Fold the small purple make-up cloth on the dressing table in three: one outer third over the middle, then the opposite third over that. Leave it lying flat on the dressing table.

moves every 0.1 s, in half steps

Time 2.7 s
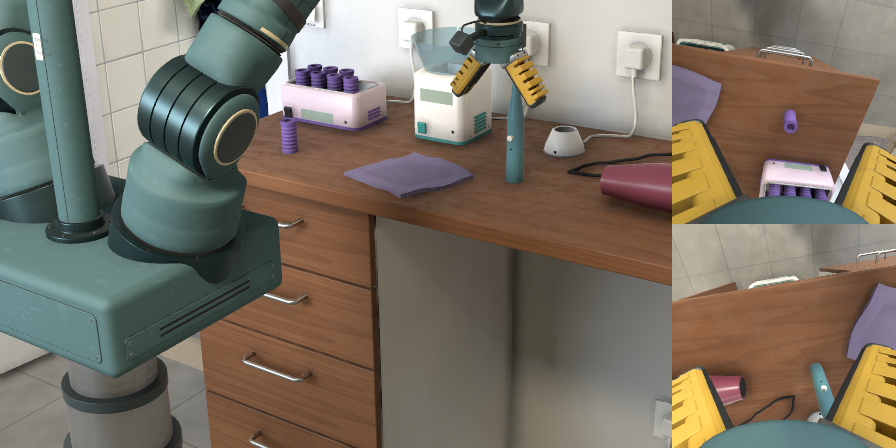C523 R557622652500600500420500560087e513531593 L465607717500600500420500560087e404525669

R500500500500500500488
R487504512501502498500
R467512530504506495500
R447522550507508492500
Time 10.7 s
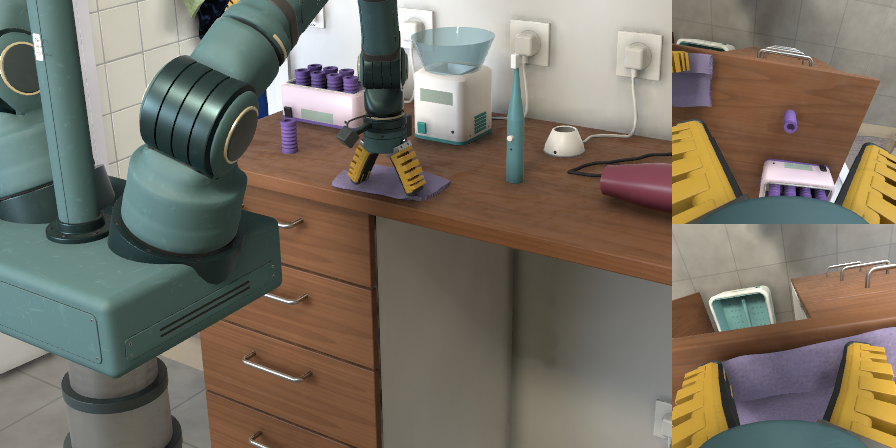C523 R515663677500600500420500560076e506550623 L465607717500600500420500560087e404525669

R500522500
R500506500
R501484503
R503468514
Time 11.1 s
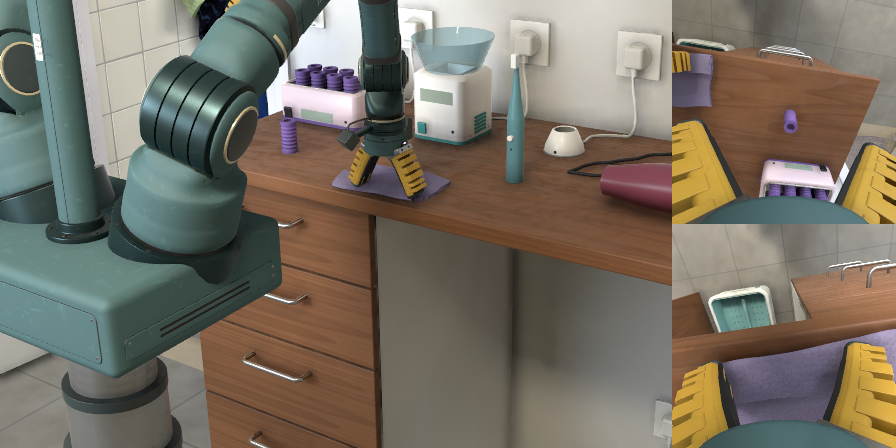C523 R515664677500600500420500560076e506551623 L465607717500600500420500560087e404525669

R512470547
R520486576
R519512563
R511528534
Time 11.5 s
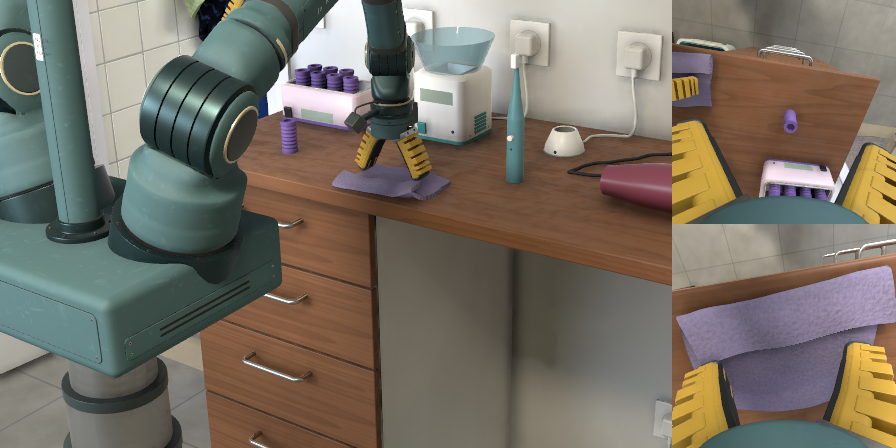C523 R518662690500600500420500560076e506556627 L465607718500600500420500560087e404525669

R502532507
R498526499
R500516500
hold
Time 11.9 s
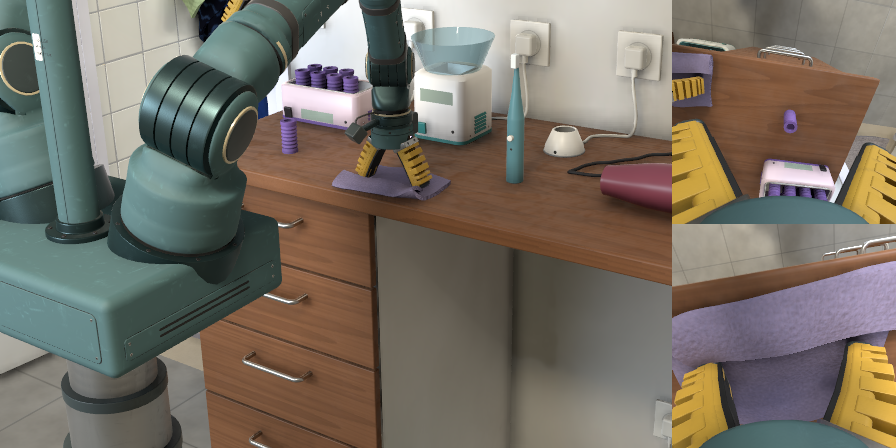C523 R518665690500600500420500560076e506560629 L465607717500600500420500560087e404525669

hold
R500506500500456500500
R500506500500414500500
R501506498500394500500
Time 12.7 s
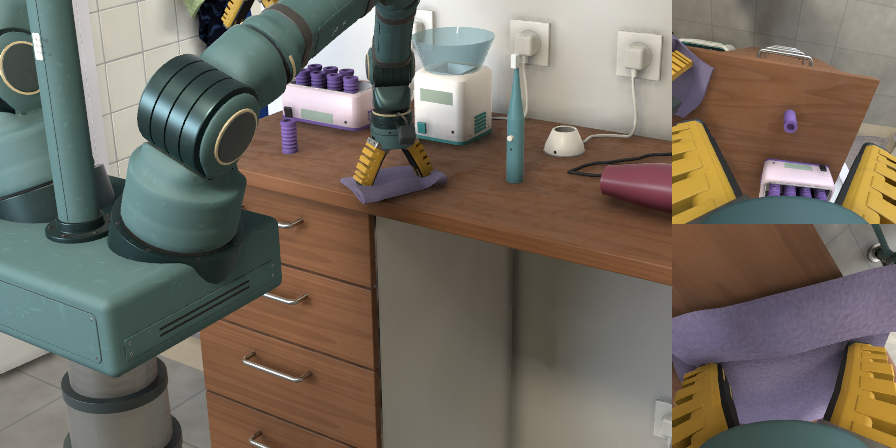C523 R518665690500600500413500451076e514564624 L465607717500600500420500560087e404525669

R501506498499388502500
R500506500500388500500
R500506500500388500500
R498506499500386500500
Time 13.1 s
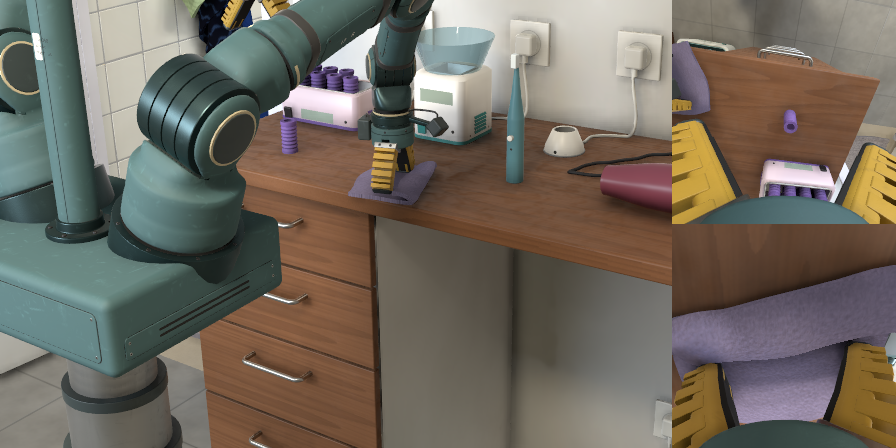C523 R518665690500600500472500404076e519568621 L465607717500600500420500560087e404525669

R499506497500390500500
R501508498500390500500
R501508498498386499500
R500506500500386500500
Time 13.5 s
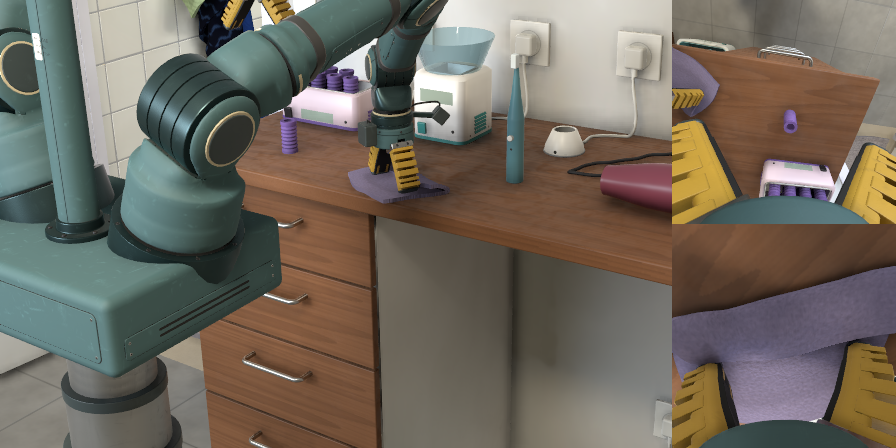C523 R518665690500600500548500412076e523571619 L465607717500600500420500560087e404525669

R499506497500396500500
R490506486500432500500
R478506472500472500500e512496485
R469506458
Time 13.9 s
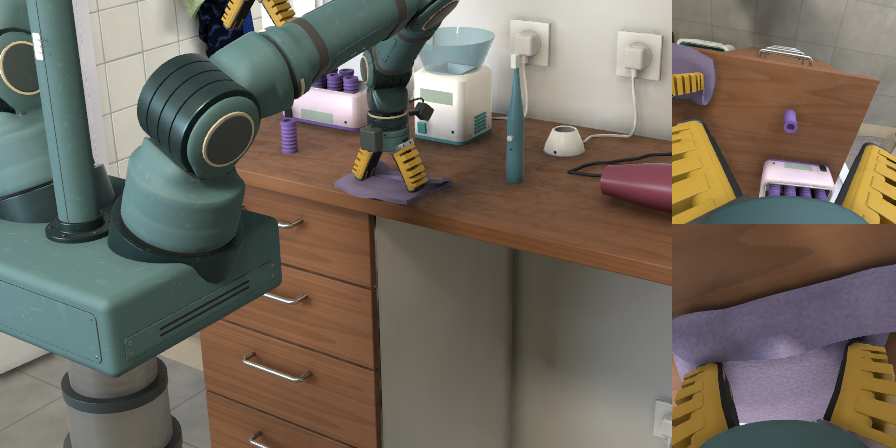C523 R516665687500600501578500437076e526572616 L465607717500600500420500560087e404525669

R463506452
R468506456
R477504470500500500500
R489492483510500491500
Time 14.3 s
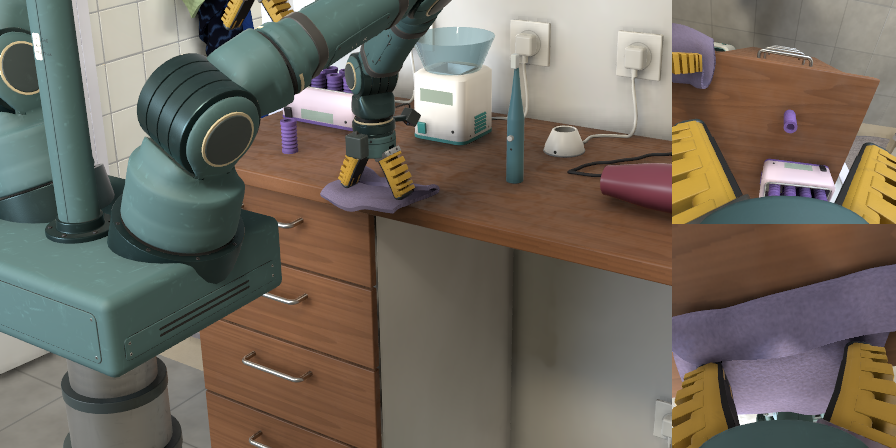C523 R510665680501600502578500437076e526567613 L465607717500600500420500560087e404525669

R493478491522500481500
R484470481532498473500
R472470468532498473500e462422488
R464486454529496475500e467440492
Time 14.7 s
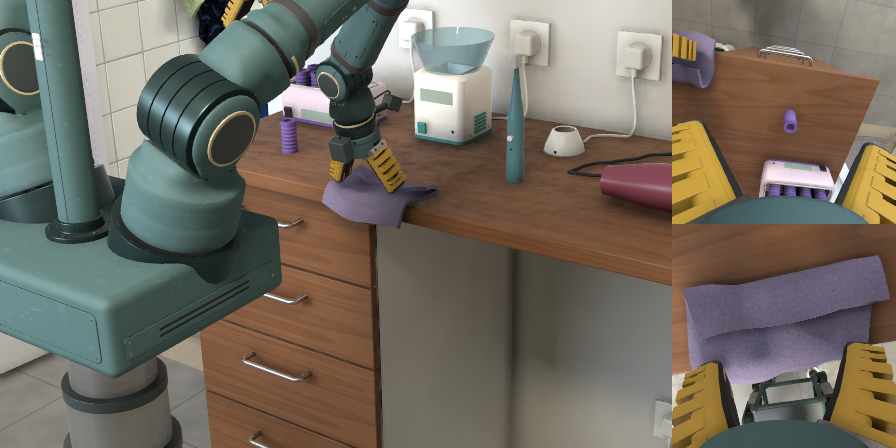C523 R506660675518596523579500438076e520553611 L465607717500600500420500560087e404525669

R460504448528496478500e482472495
R461526451528498478500e504512506
R466546459530498477500e523556519
R475564471533498476500e531592531
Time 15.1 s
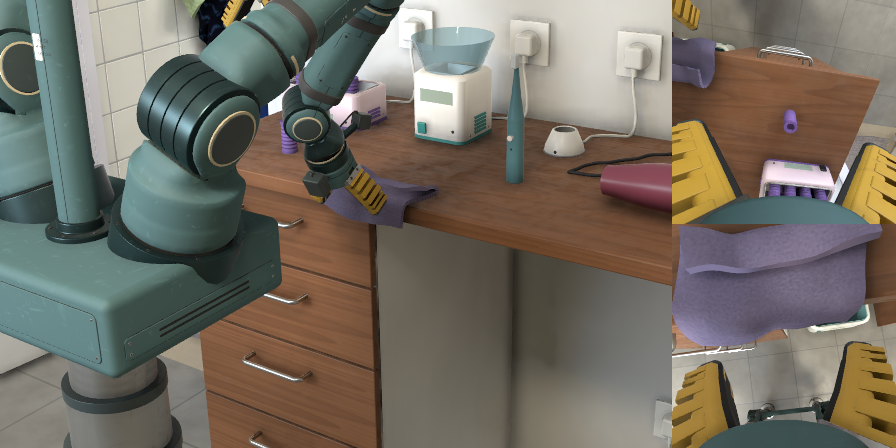C523 R499666665532585541580499440076e520554612 L465607717500600500420500560087e404525669

R483574483535498475500
R499574502535500475500
R513566522533500476500
R517548523524500481500
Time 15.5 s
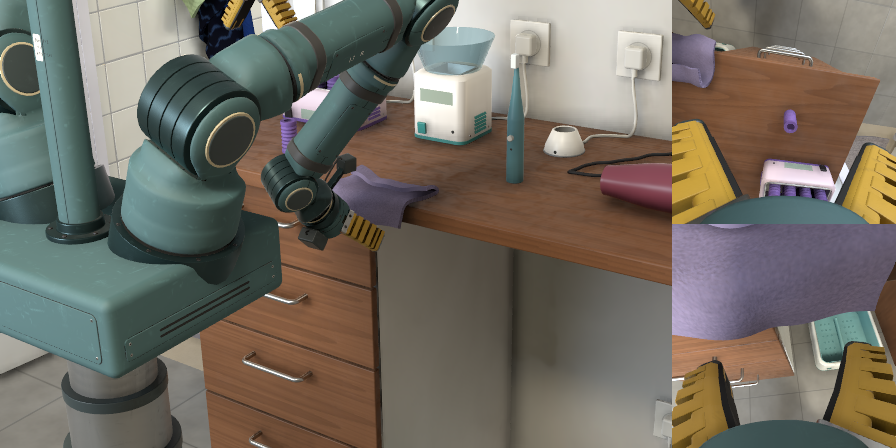C523 R499679665544569558580500440076e524577620 L465607717500600500420500560087e404525669

R510524512512500490500
R503504503
hold
hold
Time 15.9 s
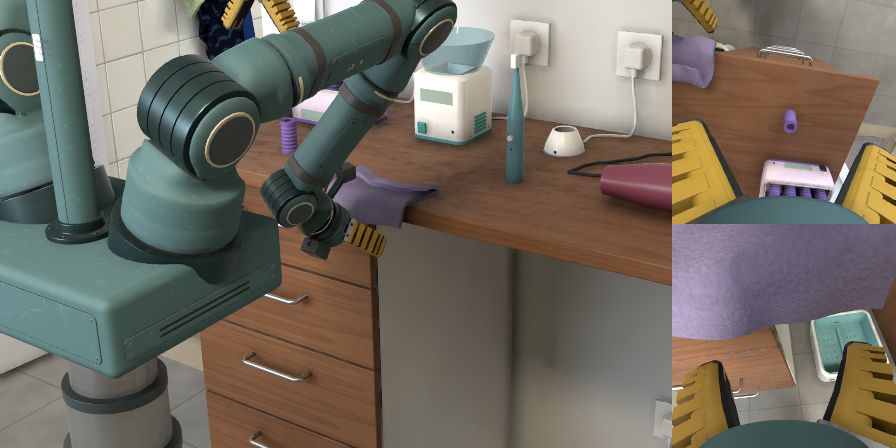C523 R500682667546564562580500440076e524582622 L465607717500600500420500560087e404525669

hold
hold
R503498503
R518494520506500496500
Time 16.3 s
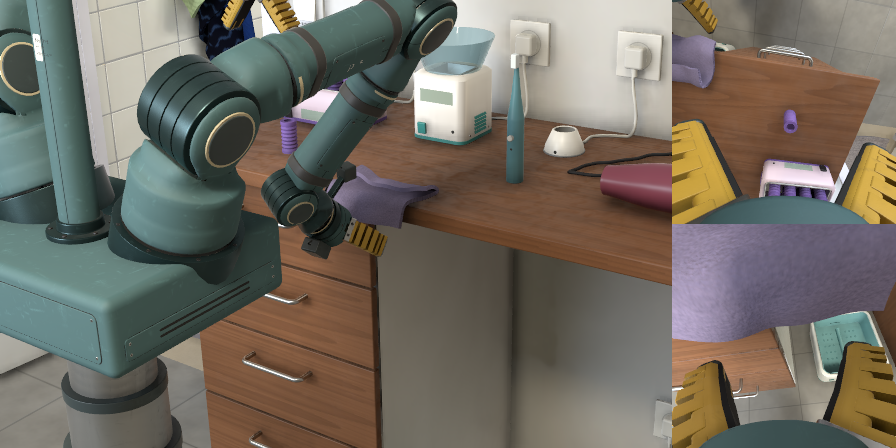C523 R500682667546564562580500440076e524582622 L465607717500600500420500560087e404525669

R534486534511500494500e492488505
R526464527508500495500e491462501
R510440512e489440494
R500432500e496434483
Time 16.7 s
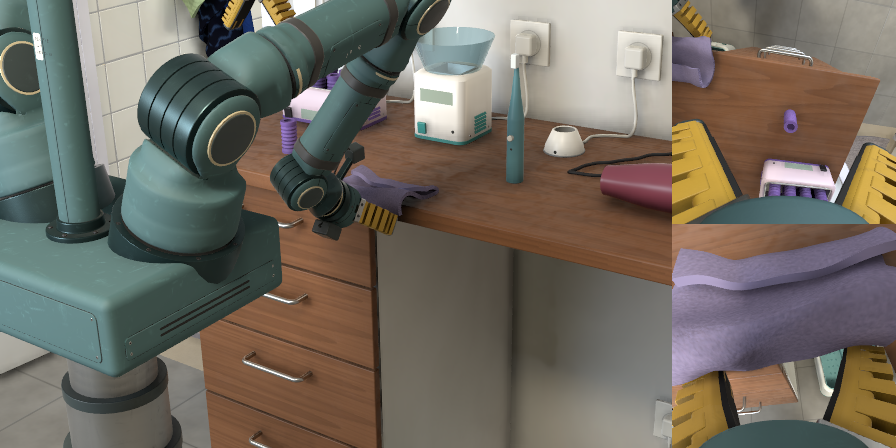C523 R505674672548559565580500440076e522575621 L465607717500600500420500560087e404525669

R502440501
R508452507494500504500
R511462515488500508500
R519468522485502511500
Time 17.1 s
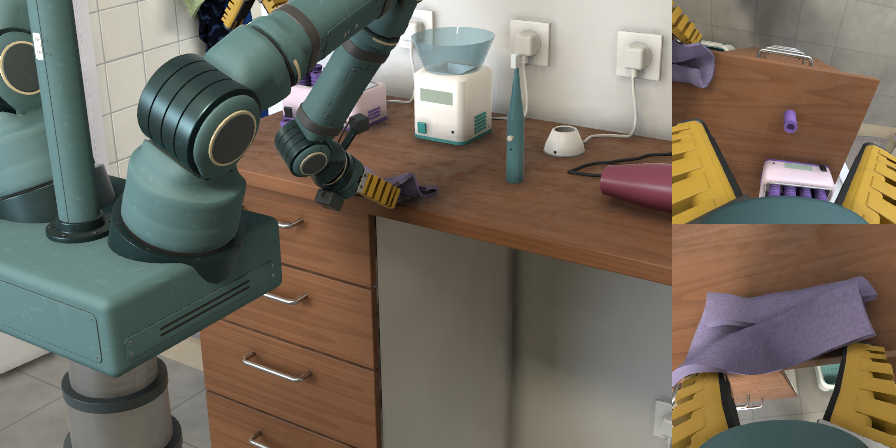C523 R506664674546564562580500440076e521563617 L465607717500600500420500560087e404525669

R522476528482504513500
R523482530482504514500
R521486529482502514500
R522490528482500514500
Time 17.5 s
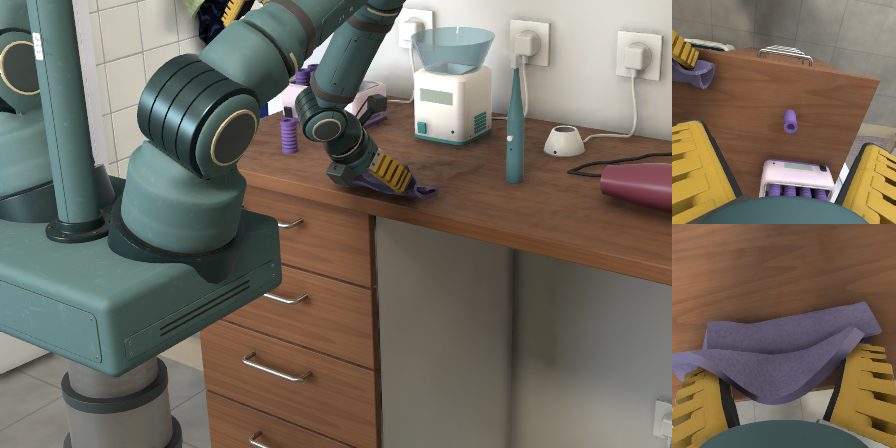C523 R511660680541575551579500438076e518555615 L465607717500600500420500560087e404525669

R522496528481500516500
R522498526476500519500
R519500524472500522500e473484515
R511504515470500523500e488498510
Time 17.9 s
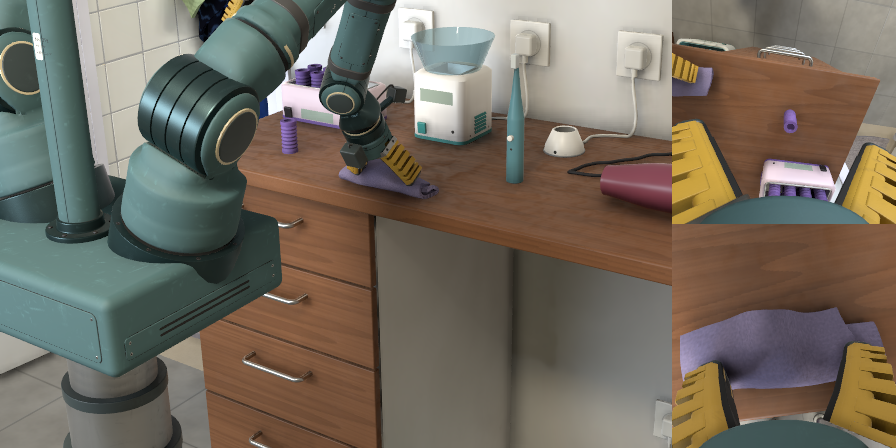C523 R515660685530588537579499438075e514551616 L465607717500600500420500560087e404525669

R506512507469500525500
R500516500471500525500
R499516502472500523500
R507512509481500516500
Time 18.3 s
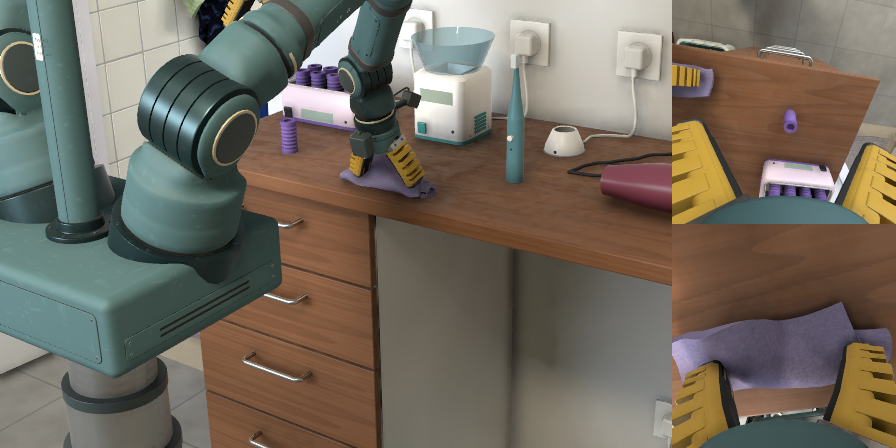C523 R516662686516597520579500438075e517556617 L465607717500600500420500560087e404525669

R516508519
R522504526
R520500525497500501511
R511490517491500507500
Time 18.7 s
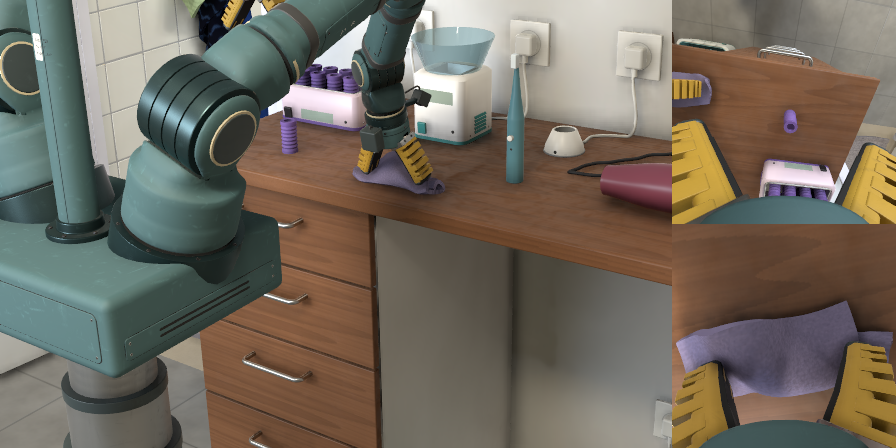C523 R519663691513598516579500438076e519562618 L465607717500600500420500560087e404525669

R498484506484500513500
R479486494480500518500
R463498484478500517500
R473516487485500511500
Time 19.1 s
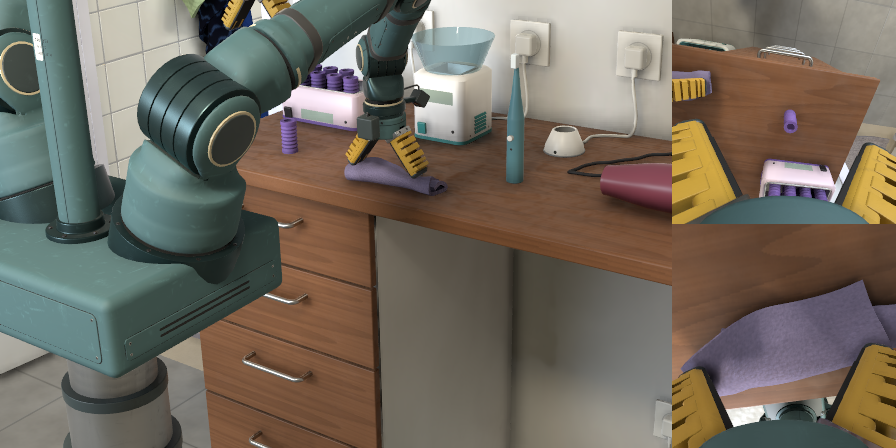C523 R516661690502600503579500438087e521565619 L465607717500600500420500560087e404525669

R489530494
R501530498
R502520501
R500510500
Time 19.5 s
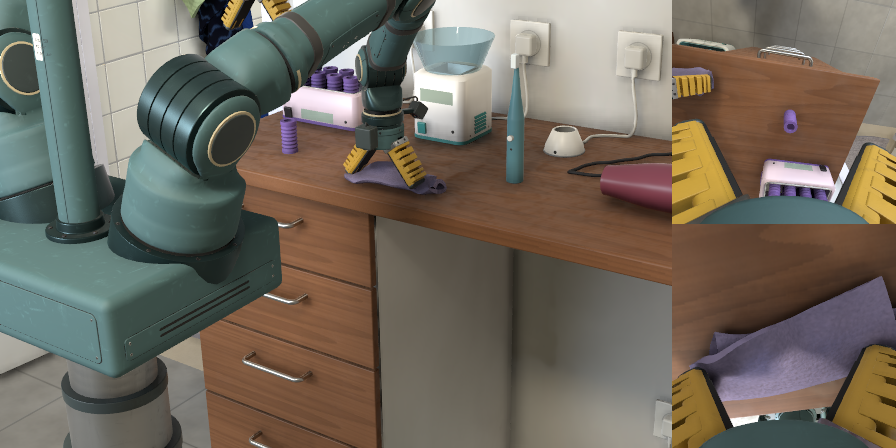C523 R514665690500600500579500438087e521569620 L465607717500600500420500560087e404525669

hold
hold
R501488498
R501464498
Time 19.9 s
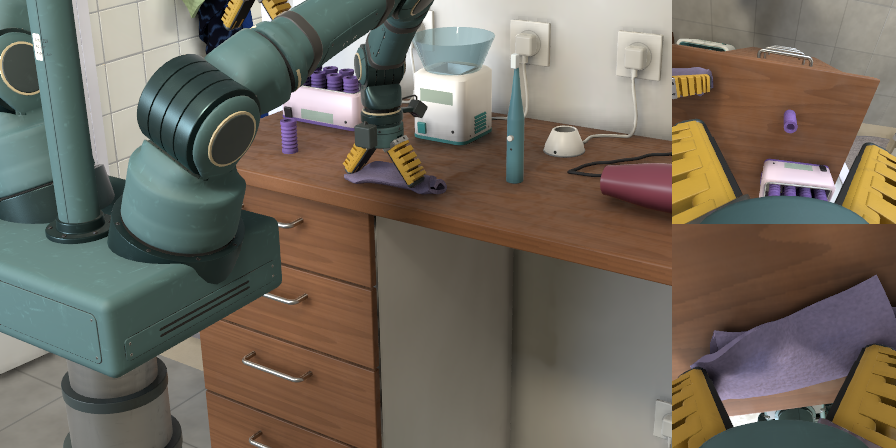C523 R514664689501600500579499438087e520568620 L465607717500600500420500560087e404525669

R497434490
R493410478
R488406459
R483408442
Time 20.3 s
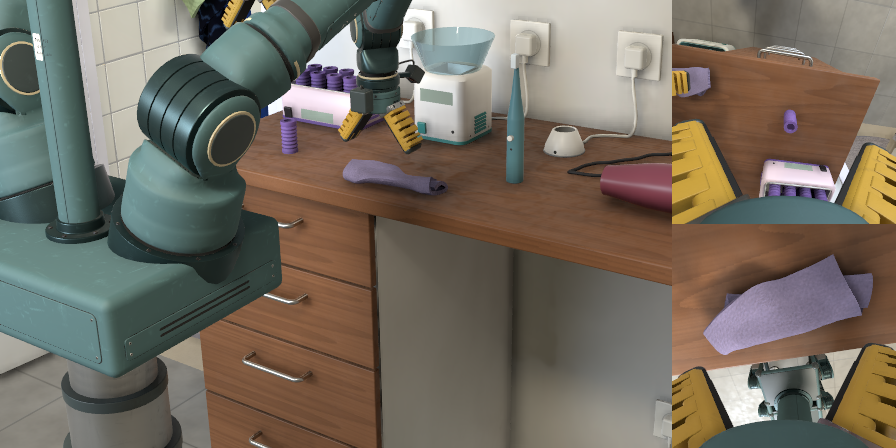C523 R513646684500600500579500438087e521556613 L465607717500600500420500560087e404525669

R479424426
R476436418
R477456421
R481470433
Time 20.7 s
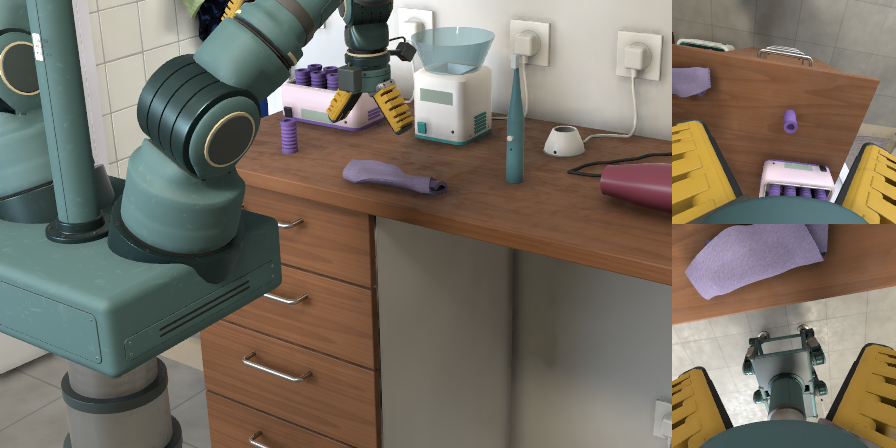C523 R508634667500600501579500438087e520540599 L465607717500600500420500560087e404525669

R487486461
hold
hold
hold
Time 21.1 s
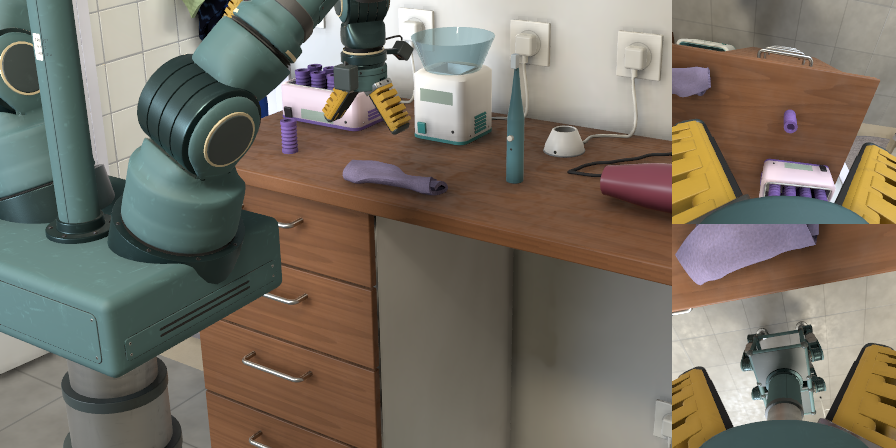C523 R507633664500600500579500438087e519537595 L465607717500600500420500560087e404525669

hold
R515500534500498500460
R529502565500494500460
R531510572500494500460
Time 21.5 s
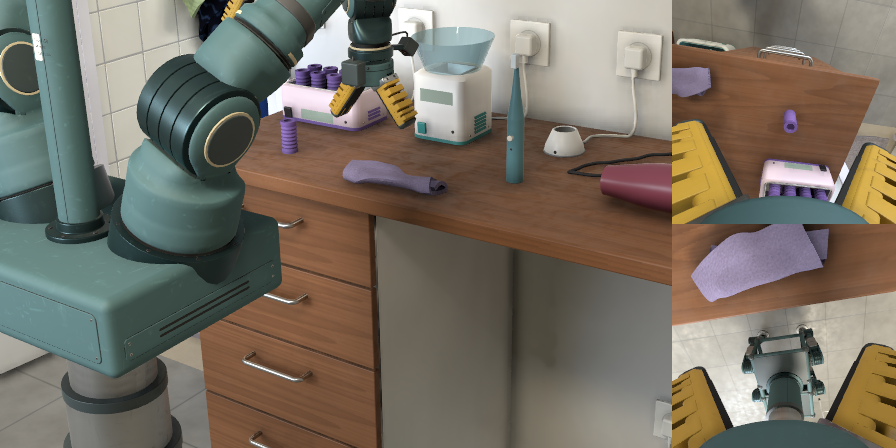C523 R511634673500600500580500440086e520541599 L465607717500600500420500560087e404525669

R525516559500496500500
R519518552501496498460
R519522557501496498460
R527532575500494500461
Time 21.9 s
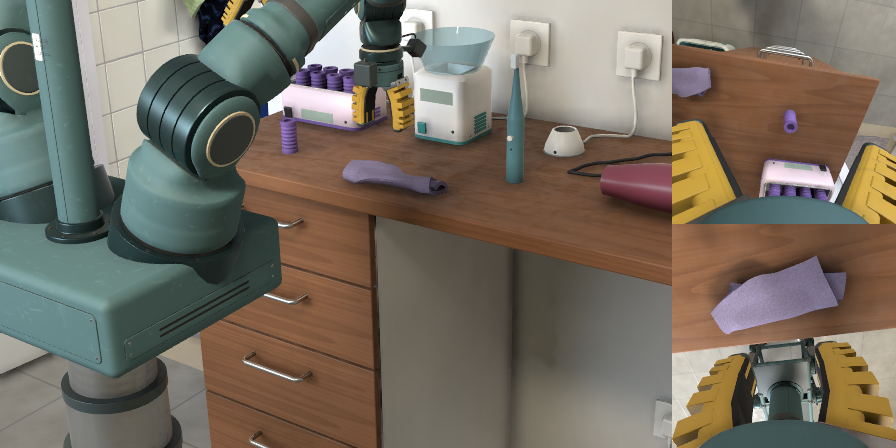C523 R515638684500600500582500443045e520549608 L465607717500600500420500560087e404525669

R534544590500494500500
R532556589502492501500
R530564580503492499500
R522566555
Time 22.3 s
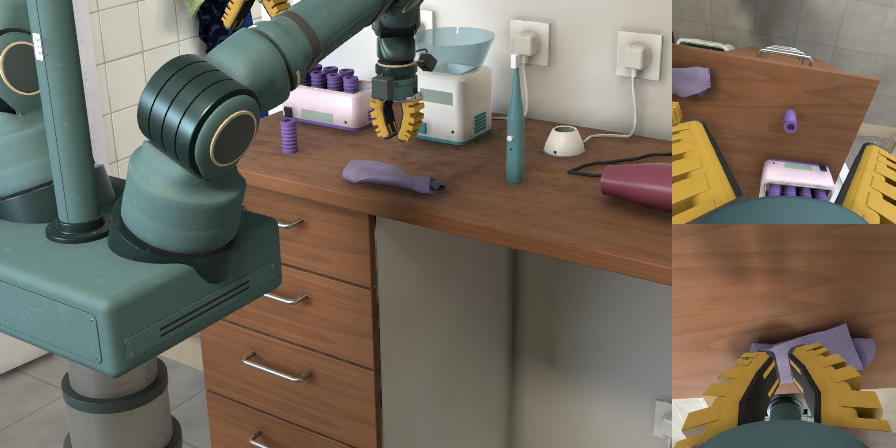C523 R521649702500600500585500447011e518567622 L465607717500600500420500560087e404525669

R515566534501498498500
R507558515
R501544503
R496526494
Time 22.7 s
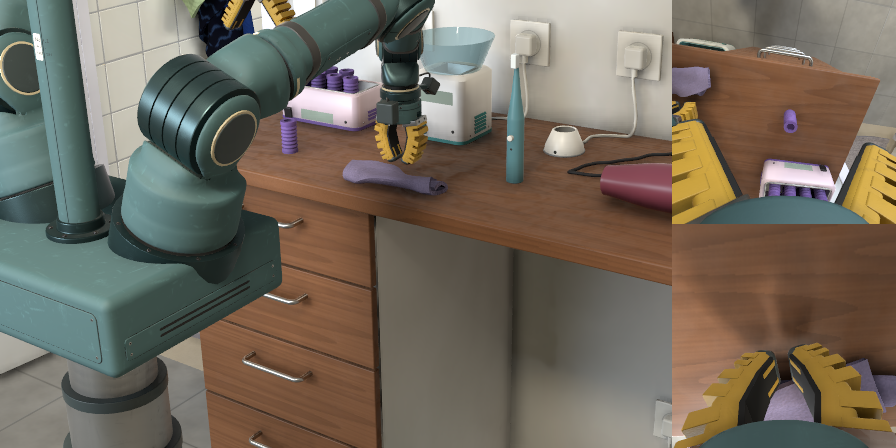C523 R522660705500600500585500447010e516577628 L465607718500600500420500560087e404525669

R494512489
R490500486
R489494483
R488490481
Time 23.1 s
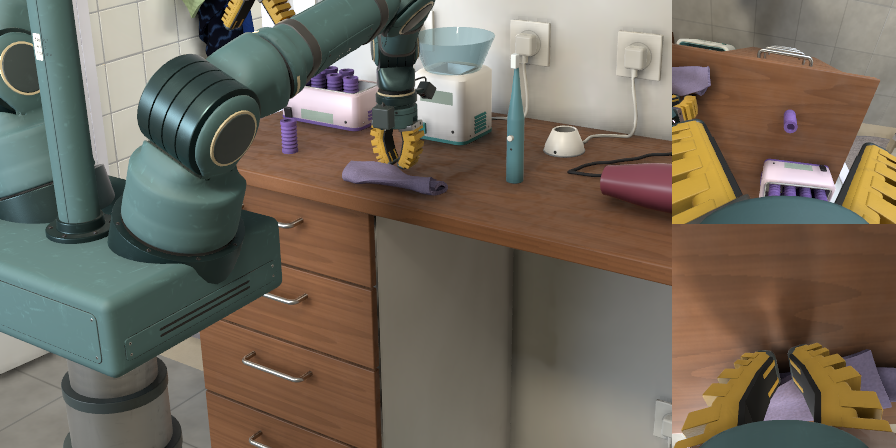C523 R520660702500600500585500447010e517575626 L465607717500600500420500560087e404525669

R488488476
R487486472
R485486471
R491490479e511484483
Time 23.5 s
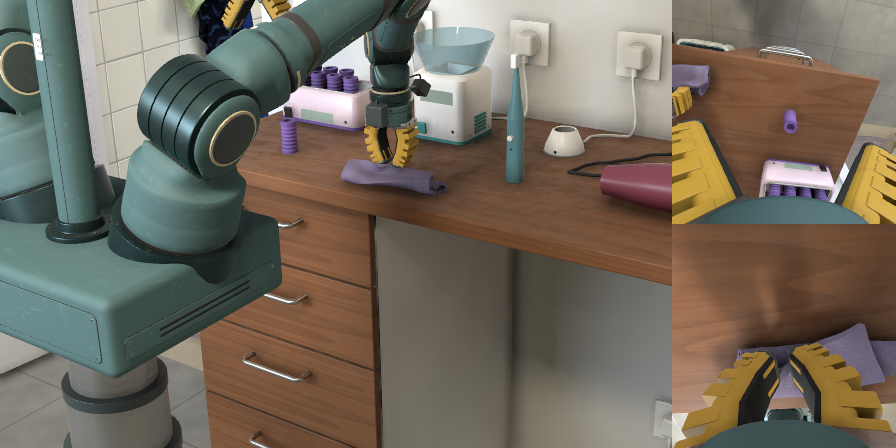C523 R518658697500600500585500447010e519569622 L465607717500600500420500560087e404525669

hold
R500500500499500502497
R499500502500500500507
R500500500500500500500
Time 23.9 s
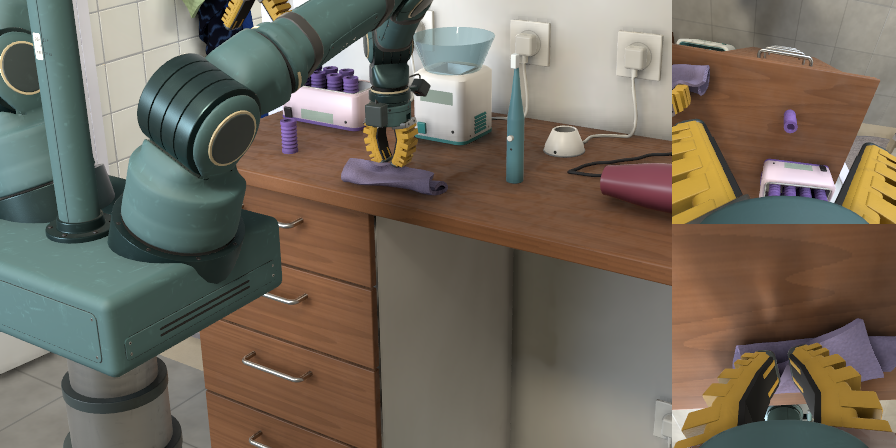C523 R518657696500600500585500447010e520569621 L465607717500600500420500560087e404525669

R500500500
hold
hold
hold
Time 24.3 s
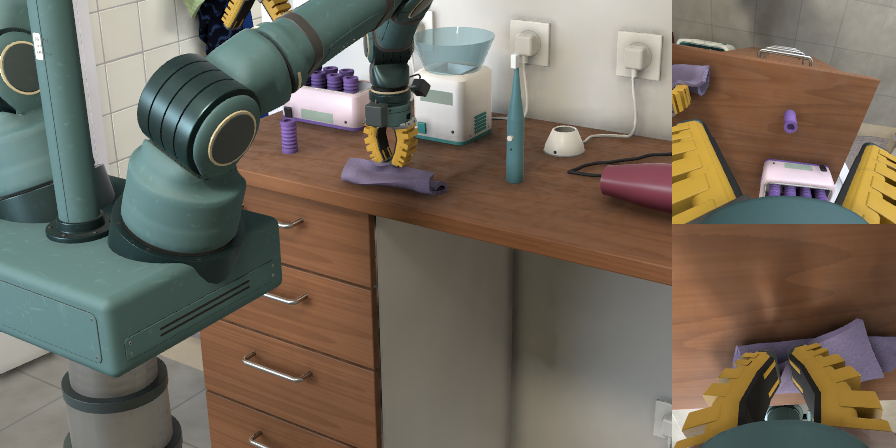C523 R518657696500600500585500447010e520569621 L465607717500600500420500560087e404525669

R497500507500484500500
R499500515500468500500
R500502517500460500500
R502504518500460500500
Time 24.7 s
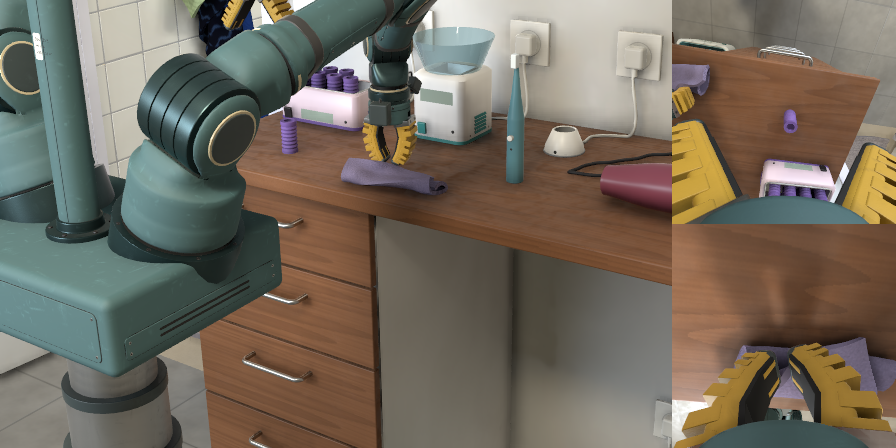C523 R517658698500600500594500467010e520571622 L465607718500600500420500560087e404525669

R501508515500460500500
R501510513500462500500
R500512504500476500500
R501512498
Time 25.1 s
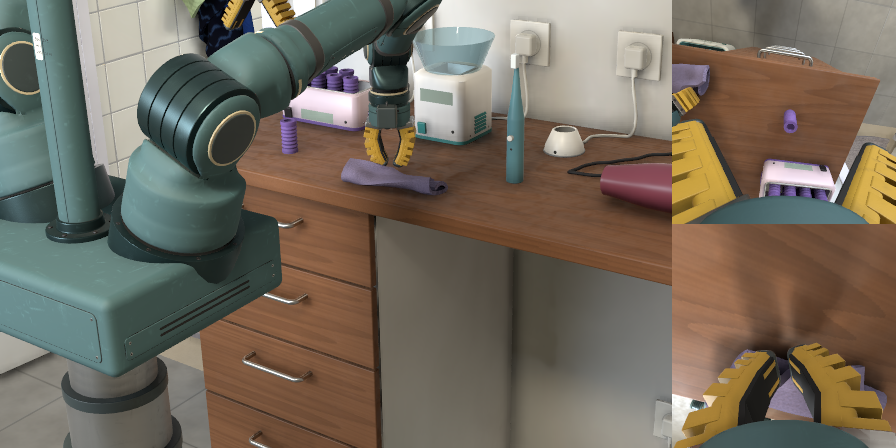C523 R518660700500600500599500488010e519575624 L465607718500600500420500560087e404525669

R499506487
R498500476
R499492468500504500500
R501488464500508500500
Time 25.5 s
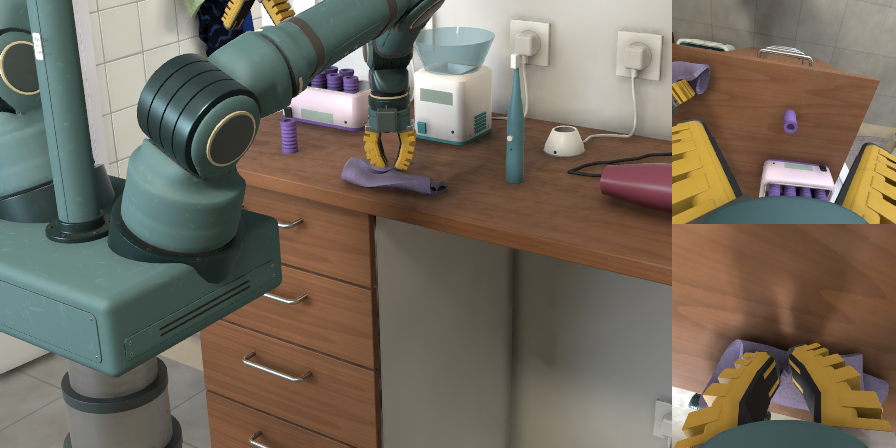C523 R517659695500600500599500486010e521572621 L465607717500600500420500560087e404525669

R500488461500512500500
R498490461500516500500
R499496474500512500500
hold
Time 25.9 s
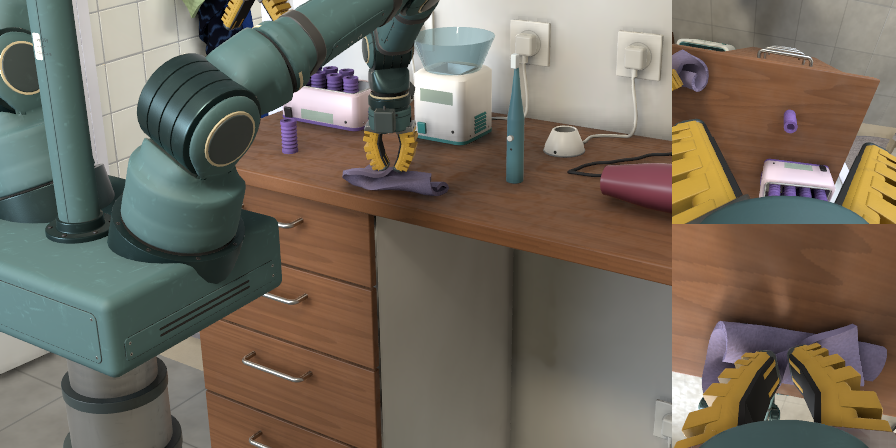C523 R517658689500600500598500478009e524566616 L465607717500600500420500560087e404525669

R500500500
hold
hold
hold
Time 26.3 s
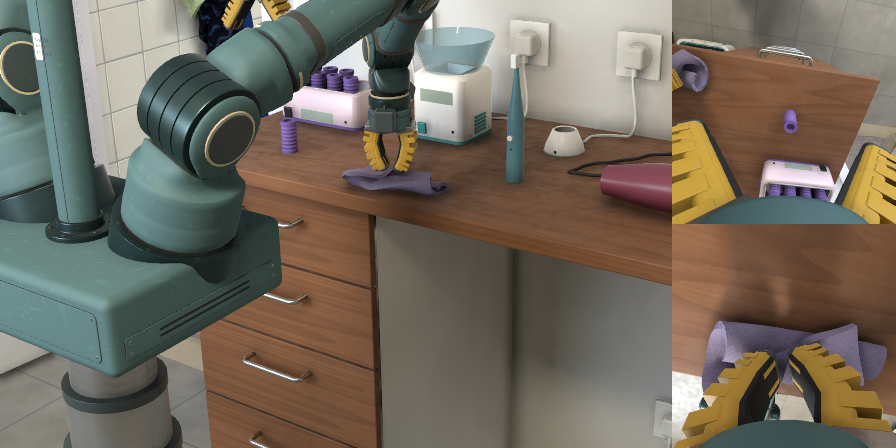C523 R517658689500600500598500478009e524566616 L465607717500600500420500560087e404525669

R510500497500500500518
R517500494500500500538
R525502490
R526504488500500500540
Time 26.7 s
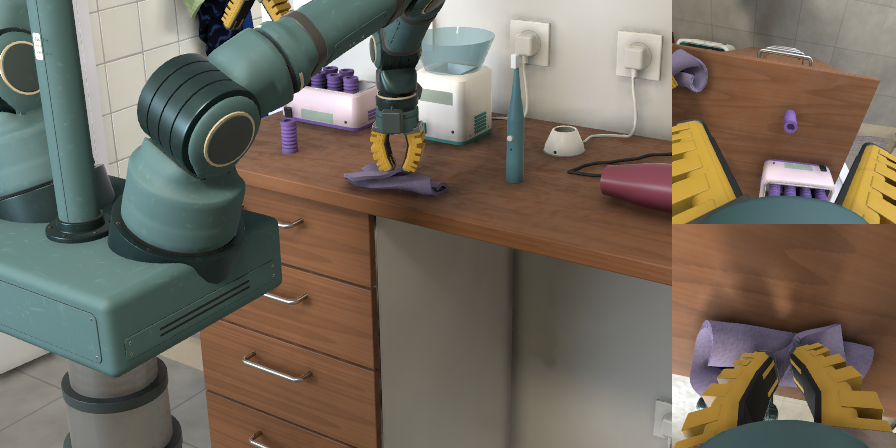C523 R521658688500600500598500478021e525566615 L465607717500600500420500560087e404525669

R527506487500500500540
R527508487500500500540
R527512485500500500534
R527514487
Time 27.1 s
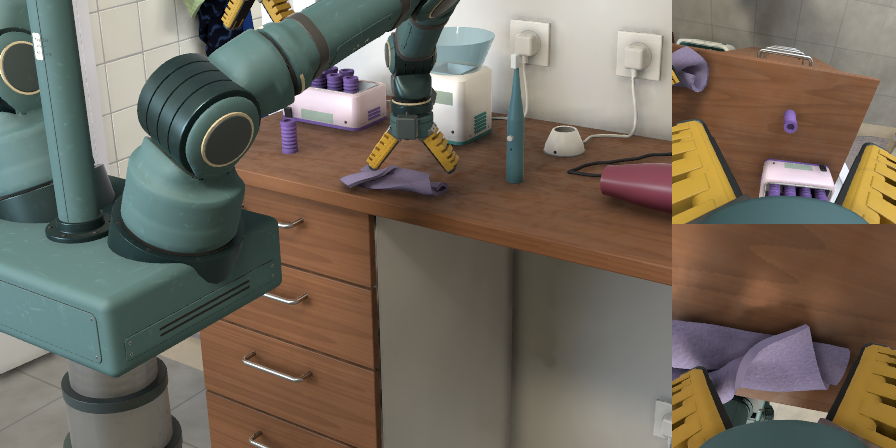C523 R527660685500600500598500478087e527567612 L465607717500600500420500560087e404525669

R518510487
R509504486
R503500480500504500500
R504502472500508500500
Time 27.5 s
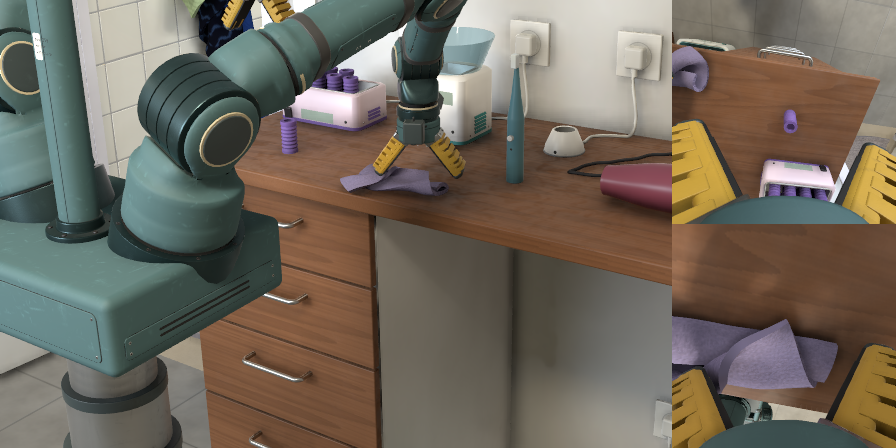C523 R529661682500600500597500477087e529567610 L465607717500600500420500560087e404525669

R507502466500510500500
R505502465500510500500
R502500477
hold
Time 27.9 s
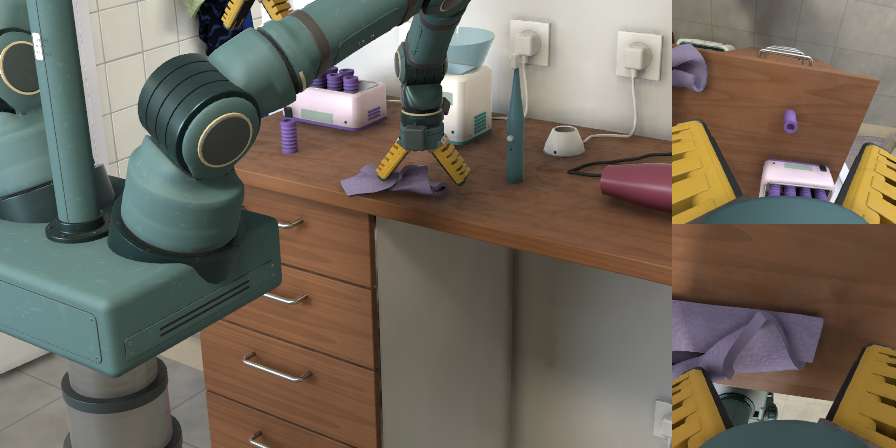C523 R530661676500600500596500471087e530564606 L465607717500600500420500560087e404525669

hold
hold
R499486497
R498474499
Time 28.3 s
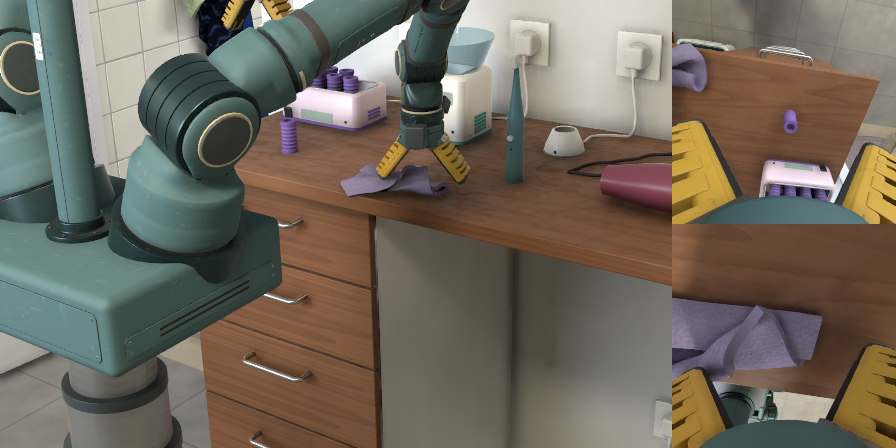C523 R530659675500600500596500471087e530563606 L465607717500600500420500560087e404525669

R503466514
R511470534
R522482553
R529496558
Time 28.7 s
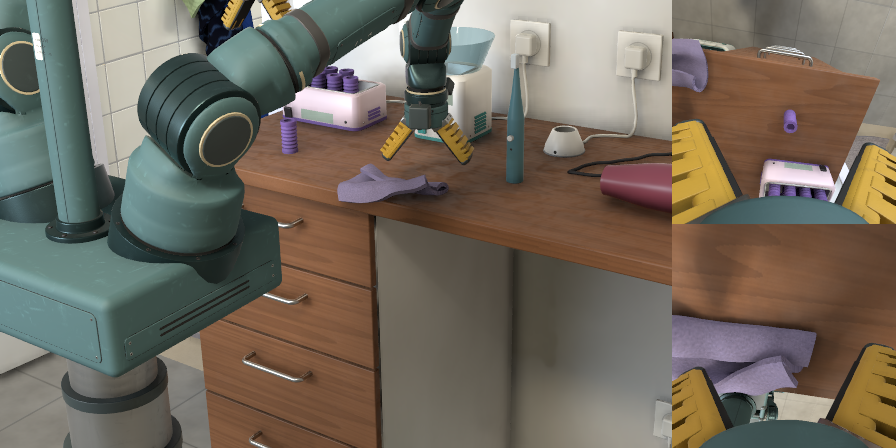C523 R532654683500600500596500471087e529563608 L465607717500600500420500560087e404525669

R519502539
R507502515500500500500
hold
hold
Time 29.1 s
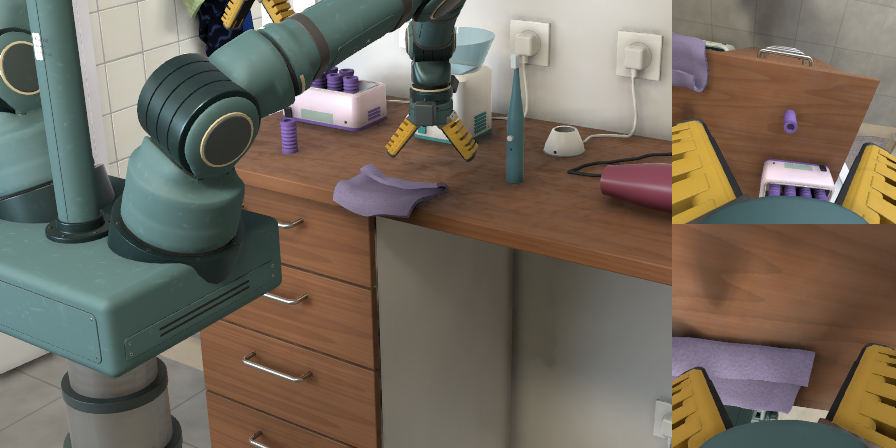C523 R534655687500600500596500471087e528567612 L465607717500600500420500560087e404525669

hold
hold
hold
hold
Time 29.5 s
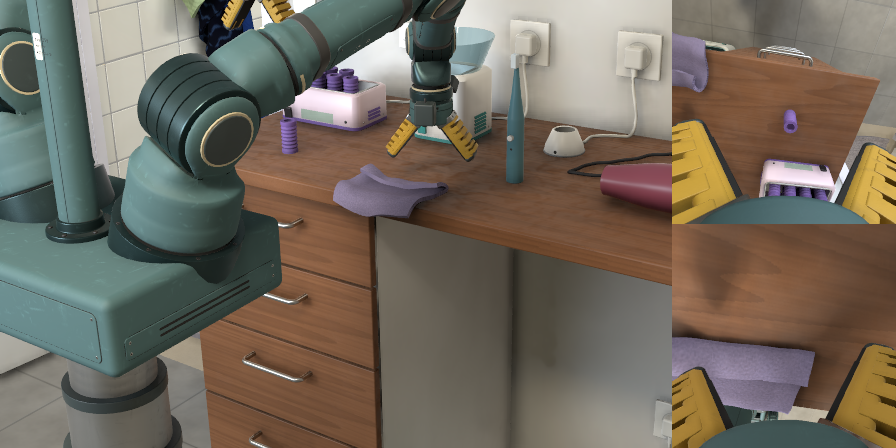C523 R534655686500600500596500471087e528567612 L465607717500600500420500560087e404525669

hold
hold
hold
R473496509500516500488
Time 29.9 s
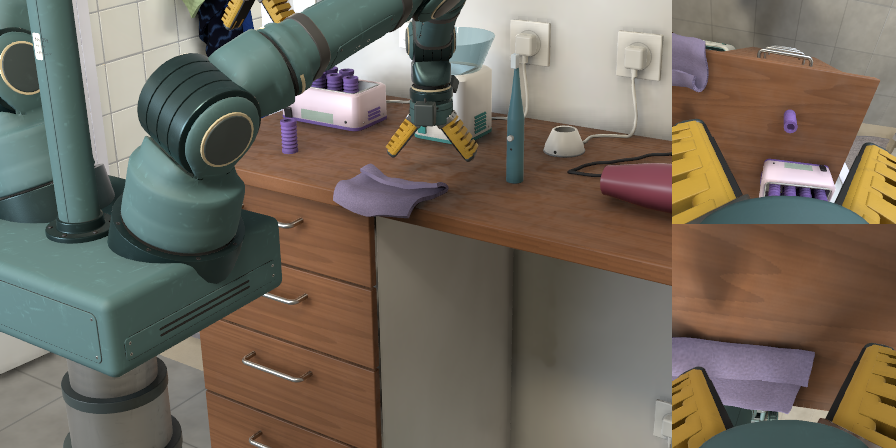C523 R534655687500600500595500470087e528567612 L465607717500600500420500560087e404525669

R445494520500532500500
R427500528500538500500
R432514526500534500500e475502531
R451532518500524500500
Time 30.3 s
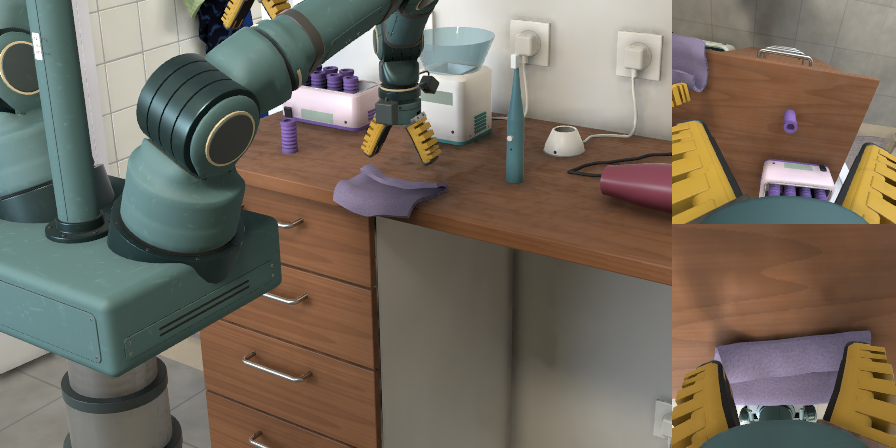C523 R520656691500600500585500448076e523566617 L465607717500600500420500560087e404525669

R476542508500514500500
R490542503
R499534502
R500524500
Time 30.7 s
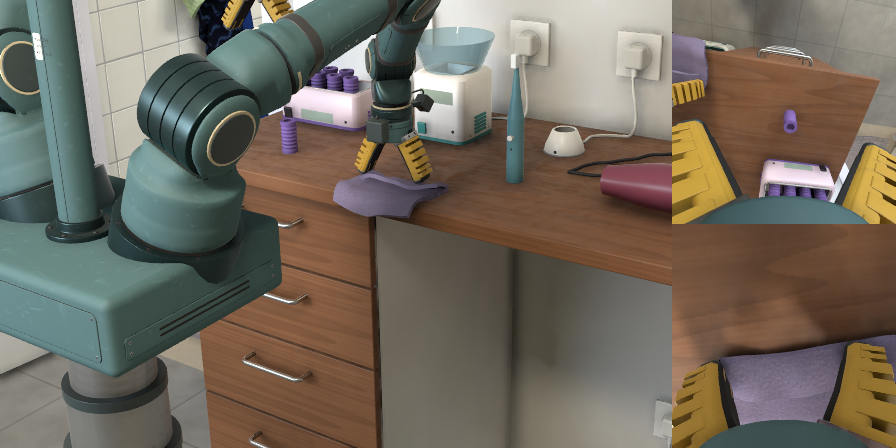C523 R518663692500600500583500444076e521570620 L465607717500600500420500560087e404525669

R500516500
R500508500
hold
R500504496
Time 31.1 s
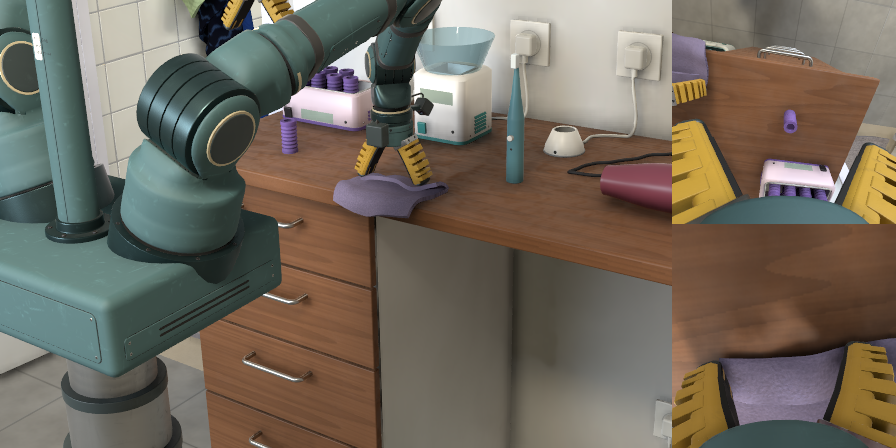C523 R518665692500600500583500444076e521571621 L465607717500600500420500560087e404525669

R497502492
R490502486
R487500482
R492490486
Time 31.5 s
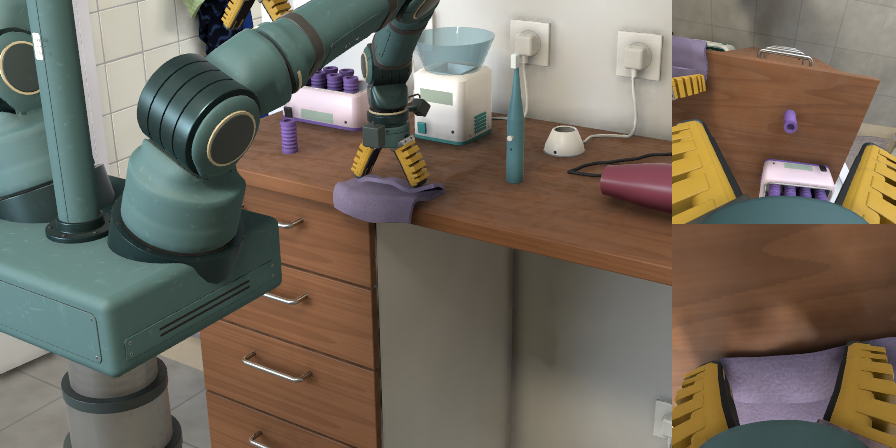C523 R516664690500600500583500444076e522569620 L465607717500600500420500560087e404525669

R495480492503500499500
R491470484512500490500
R482468469523502483500
R471480457526502482500
